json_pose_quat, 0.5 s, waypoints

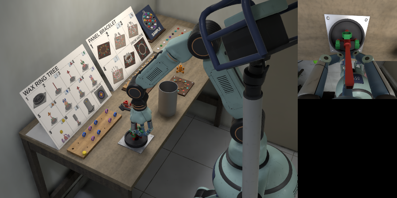R 376 34 66, -8 -2 -100, -55 -83 6, 3, tips 0 -10 146, 8 5 147, -8 5 147. Base. Camera -63 1022 1186, 29 -70 -65, -92 -39 1
{"arm": {"position": [0.376, 0.034, 0.066], "rotation": [0.022, 0.956, -0.290, -0.033], "gripper": 0.003, "thumb": [0.000, -0.010, 0.146], "index": [0.008, 0.005, 0.147], "middle": [-0.008, 0.005, 0.147]}, "base": [0.000, 0.000, 0.000]}

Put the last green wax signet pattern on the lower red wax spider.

{"arm": {"position": [0.375, 0.035, 0.062], "gripper": 0.014, "thumb": [0.000, -0.016, 0.146], "index": [0.014, 0.008, 0.147], "middle": [-0.013, 0.008, 0.146]}}
